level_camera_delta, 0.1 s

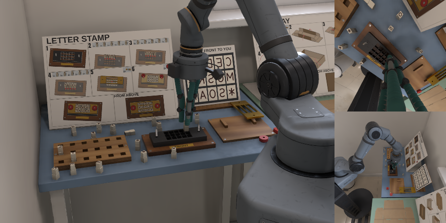R 46 590 1203, -7 100 -3, -20 1 98, 14. Base. Camera 658, -1 43 91, 100 2 0

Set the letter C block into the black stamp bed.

R500505500500500500486 B500500500
